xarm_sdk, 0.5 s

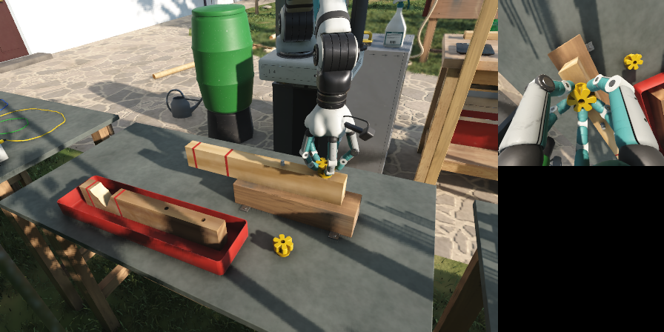R 567 263 171, 0 0 -100, 14 -99 0, 36, tips 0 -30 146, 28 -11 146, 15 20 145, -11 20 145, -26 -7 146. Base. Camera 1178 403 584, -72 -41 -56, -46 89 -6
arm.set_servo_cartesian([566.5, 263.1, 171.2, -179.9, -0.1, 7.8])
arm.set_gripper_position(193)
arm.move_thumb(0.0, -29.8, 146.0)
arm.move_index(28.5, -10.5, 146.2)
arm.move_middle(15.4, 19.6, 145.4)
arm.move_ring(-10.7, 20.3, 145.3)
arm.move_little(-25.8, -7.1, 146.0)
base.move(0.0, 0.0, 0.0)

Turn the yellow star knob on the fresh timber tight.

arm.set_servo_cartesian([566.5, 263.4, 171.3, -179.9, 0.0, 7.1])
arm.set_gripper_position(263)
arm.move_thumb(0.0, -37.7, 146.1)
arm.move_index(35.3, -12.3, 146.7)
arm.move_middle(21.1, 27.4, 145.7)
arm.move_ring(-18.1, 27.3, 145.8)
arm.move_little(-35.1, -10.5, 146.3)
base.move(-0.1, 0.1, 0.0)
